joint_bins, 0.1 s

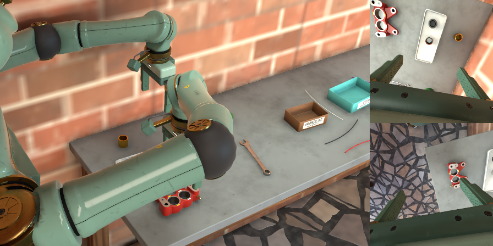R joints 113 15 -112 89 -98 87 -138, 488 -51 233, 0 0 -100, 0 100 0, 110. L joints 85 30 -70 65 117 -122 75, 596 242 219, 0 0 -100, 0 100 0, 110. Torso joints 356. Camera -76 -835 1071, 47 65 -59, 83 -55 6

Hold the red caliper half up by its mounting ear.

128 128 128 128 128 128 128 162 128 127 128 127 128 128 128 162 128
